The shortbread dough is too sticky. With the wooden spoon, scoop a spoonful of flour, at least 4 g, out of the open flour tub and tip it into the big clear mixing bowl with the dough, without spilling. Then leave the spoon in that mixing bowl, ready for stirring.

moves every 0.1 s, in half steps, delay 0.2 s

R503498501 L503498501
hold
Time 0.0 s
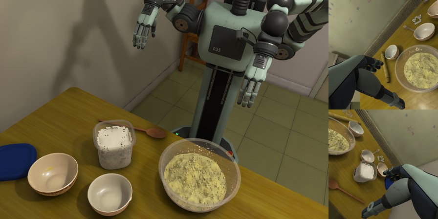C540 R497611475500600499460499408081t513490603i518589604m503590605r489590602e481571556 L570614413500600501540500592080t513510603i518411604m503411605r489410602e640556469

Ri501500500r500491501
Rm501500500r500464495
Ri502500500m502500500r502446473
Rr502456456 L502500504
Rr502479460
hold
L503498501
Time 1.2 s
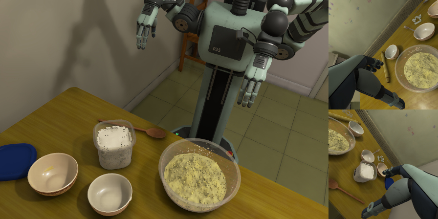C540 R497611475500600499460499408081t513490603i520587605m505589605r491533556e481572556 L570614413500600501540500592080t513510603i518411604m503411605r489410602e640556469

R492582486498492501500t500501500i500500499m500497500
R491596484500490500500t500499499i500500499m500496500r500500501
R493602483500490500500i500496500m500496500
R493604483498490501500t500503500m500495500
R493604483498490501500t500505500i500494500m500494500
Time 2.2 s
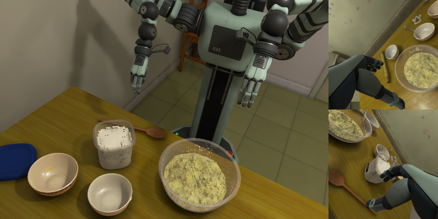C540 R493658466499600498475498403055t513506605i520574606m505574606r491534556e469592548 L570614413500600501540500592080t513510603i518411604m503411605r489410602e640555469

R497592490t500502500i500494500m500495500
R496588493t500503500m500494500
R496584493i500495500m500494500
R499574494t500504500i500496500
R500556496t500507499i500495499m500496499r500500499
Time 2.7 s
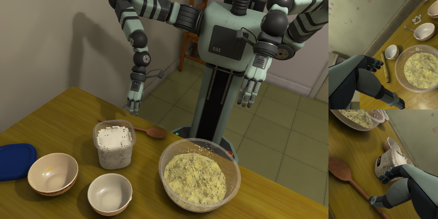C540 R490684463500600498479498402041t513513605i520566606m505566606r491534556e466604542 L570614413500600501540500592080t513510603i518411604m503411605r489410602e640555470

R501534497t501520495i499489498m500490497r500500498
R500514500t500500499i500499500m500499500r501500500
R501504502r500500501
Rt499490502i501505501m500505501
hold
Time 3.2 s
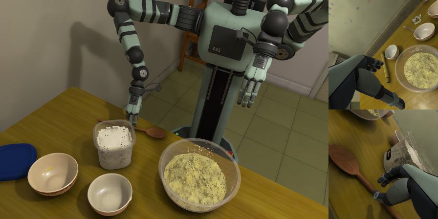C540 R490698461500600498479498402017t513527603i519556605m505557604r492534554e465609537 L570614413500600501540500592080t513510603i518411604m503411605r489410602e640555470

hold
hold
R503496501
R505494502
hold
hold
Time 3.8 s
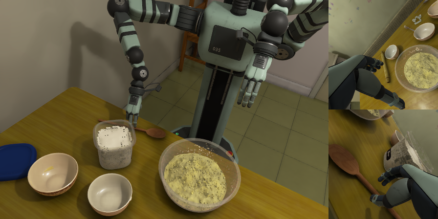C540 R490698461500600498479498402032t512517605i520561606m505562605r491534556e465609537 L570614413500600501540500592080t513510603i518411604m503411605r489410602e640555469

Rt500501500m500499500
R500502500
R499506498i500499500
R501508497t500501500
R501508497
R501510497t500501500i500499500m500499500
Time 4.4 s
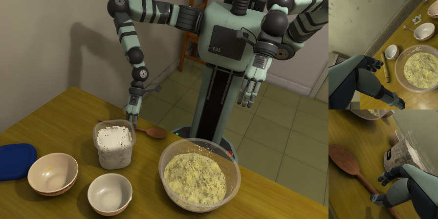C540 R490698461500600498479498402031t513518605i520561606m505561605r491534556e465610537 L570614413500600501540500592080t513510603i518411604m503411605r489410602e640555470

R499510498m501500500
R499508498t500503500i500498500m500499500
R501508497503500501500t500501500i500499500m500500501
R502508499m500499500e501510493
R502508499500500500500t500508498i500496499m500496499r500500499e499514498
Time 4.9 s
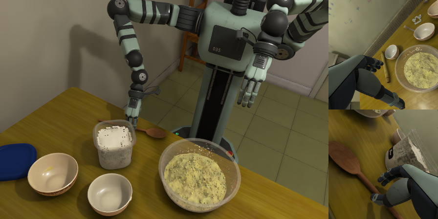C540 R489701460500600498479498402028t513519605i520559605m505560605r491534556e466611535 L570614413500600501540500592080t513510603i518411604m503411605r489410602e640555470

R501510502t500501500i500499500m500498500r501500500e500510496
R501510502t500505499i500497499m500497499r500500499
R501510502t500498500i500501500m500500501r500500501
R503510501t500498500
R503510501
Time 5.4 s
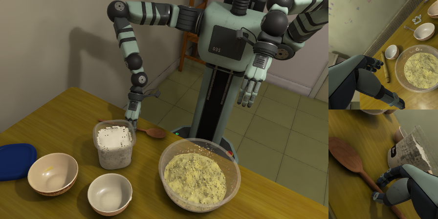C540 R489704460500600499479499402021t513524604i520556605m505557605r492534555e466613534 L570614413500600501540500592080t513510603i518411604m503411605r489410602e640555470

R503510501
R502498504m500501500r500500499
Rt500500501
hold
hold
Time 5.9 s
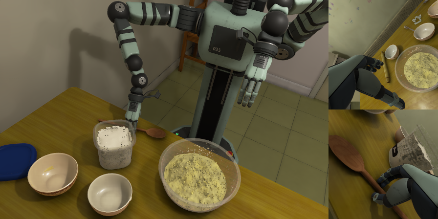C540 R489705460499600499479499402024t512521604i520557605m505557605r492534556e466613533 L570614413500600501540500592080t513510603i518411604m503411605r489410602e640555470

hold
hold
R501502502t500503500i500499500m500498500
Rt500505500i500496500m500495500
hold
Ri500496500
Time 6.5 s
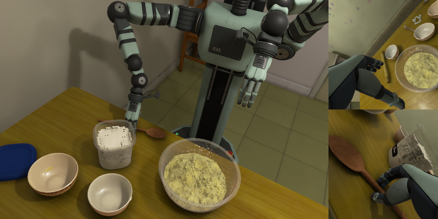C540 R489705460500600499479499402023t512522605i520557605m505557605r492534555e466613533 L570614413500600501540500592080t513510603i518411604m503411605r489410602e640555470

Rt501507498i500499500m500498499
Rt501514496i499496499m500495498r500500498
Rt502521493i499493498m500492497
Rt503524490i498489496m499489495r500500497
Rm499489495
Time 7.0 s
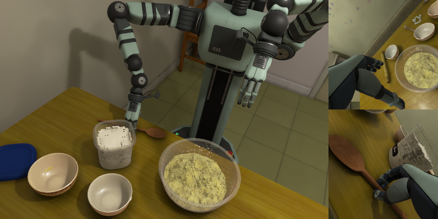C540 R489706460500600499479499402008t513530603i520552605m505551604r492534554e466613533 L570614413500600501540500592080t513510603i518411604m503411605r489410602e640556469

Rt502520491i499489496m499488495r500500498
R501500502i499489496r500500498
Rm500489495r500500498
R503496501r500500498
R503490501
R497472499499500503500r500501498
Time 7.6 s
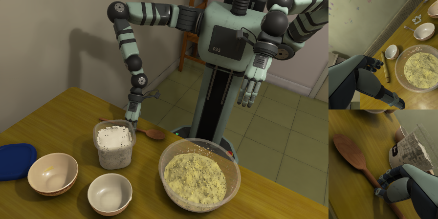C540 R489706460500600499479499402005t514532603i520551604m505550604r492534551e466614533 L570614413500600501540500592080t513510603i518411604m503411605r489410602e640555470

R492454498500500504500
R483434493504502507500
R472418490504504511500
R465408487506506515500t501521490r500501499
R463404486507506517500
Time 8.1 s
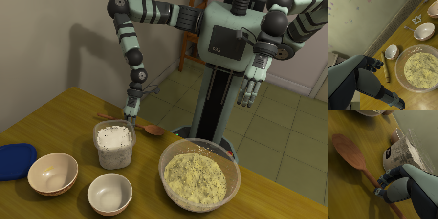C540 R487697459497600500478499402005t514532603i520551604m505550604r492535548e466608535 L570614413500600501540500592080t513510603i518411604m503411605r489410602e640555470

R463402486507506517500e515450494
R463402486507504517500
R463404486507504517500
R465408485507506517500
R464418483507506517500
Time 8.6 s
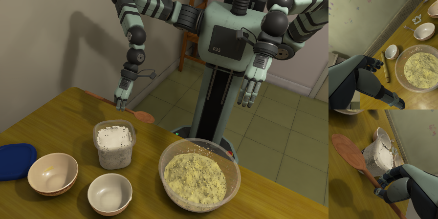C540 R476671456482598506473501404005t513532603i520551604m505550604r492536547e469594535 L570614413500600501540500592080t513510603i518411604m503411605r489410602e640555470

R463434482508506518500
R460456481509506520500
R457474480509508520500
R455486481509508520500
R456488478507506521500
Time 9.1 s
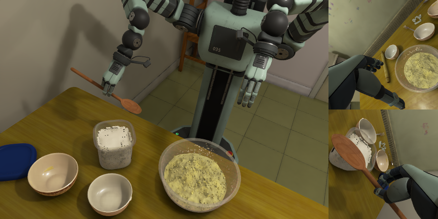C540 R465651451467594514468503405005t513532603i520551604m505550604r492536547e476583530 L570614413500600501540500592080t513510603i518411604m503411605r489410602e640555469

R458490477507506521500
R459492479508506523500e521508452
R461492478508506523500
R461492476509506520500
R465492478508506518500
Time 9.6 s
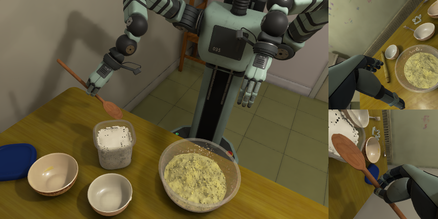C540 R452648446451584524461503408005t513532603i520551604m505550604r492536547e482582518 L570614413500600501540500592080t513510603i518411604m503411605r489410602e640555470

R470494482505506518500
R480496488504504511500
R490498494501502506500
hold
hold
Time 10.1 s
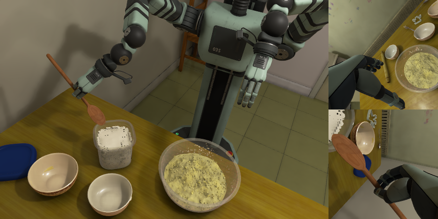C540 R442647440441574532455503411005t513532603i520551604m505550604r492536547e488584508 L570614413500600501540500592080t513510603i518411604m503411605r489410602e640556470

hold
hold
R504500500
R507506501
R512516498502496499500
R518524495
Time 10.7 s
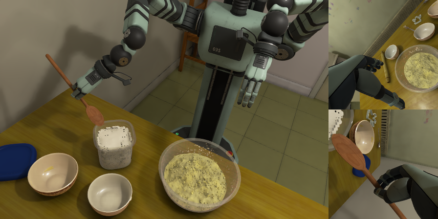C540 R442647439440573532455502411005t513532603i520551604m505550604r492536547e488584507 L570614413500600501540500592080t513510603i518411604m503411605r489410602e640556470

R523530492502494499500
R527534492501494497500
R527534492
R526534490499498498500
R527532487498498496500
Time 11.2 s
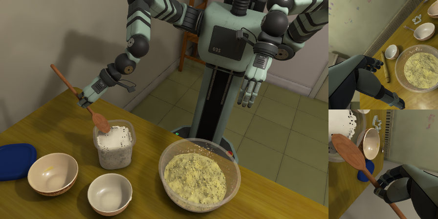C540 R447655437440574530459504409005t513532603i520551604m505550604r492536547e489587505 L570614413500600501540500592080t513510603i518411604m503411605r489410602e640556470

R529532486498498496500
R530532488498500496500t500520491i498491497m499488494r500501500
R528530489498500496500
R526526488497500495500
R524524489495500491500
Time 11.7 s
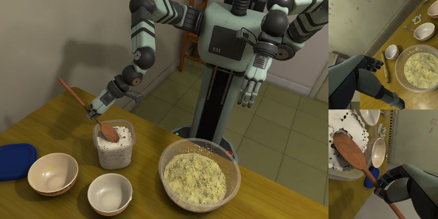C540 R454665433442576529460504409005t513532603i519551604m505550604r492536547e491591500 L570614413500600501540500592080t513510603i518411604m503411605r489410602e640556470

R521520493493500488500
R519514494491500484500e485514506
R513510495490500482500
R506504499489500481500
R499498503487500480500
